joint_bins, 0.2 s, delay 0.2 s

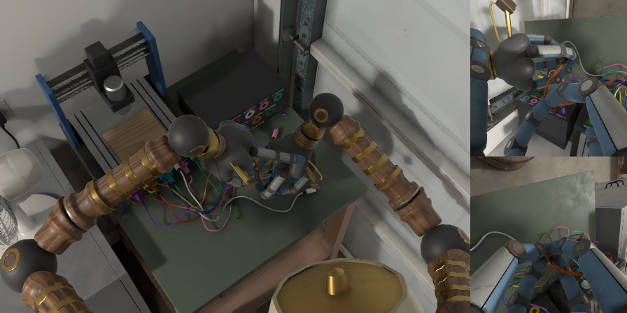R joints 25 51 -58 88 81 -102 -11, 663 12 972, -28 50 -82, 51 80 32, 8, tips 0 -11 179, 13 0 178, 0 16 179, -14 0 178. L joints 46 75 -73 118 79 -81 53, 671 56 1127, 26 -44 -86, -92 17 -36, 0, tips 0 8 163, 124 0 174, 0 -8 164, -115 0 177. Torso joints 354. Base. Camera 4 114 2301, 50 -2 -87, -9 -100 -3

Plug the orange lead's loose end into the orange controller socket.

129 130 125 130 119 132 112 0 128 128 128 128 128 128 128 128 128 128 128 128 131 129 128 130 125 126 130 31 128 143 131 140 128 119 128 109 133 114 128 119 128 128 128 128
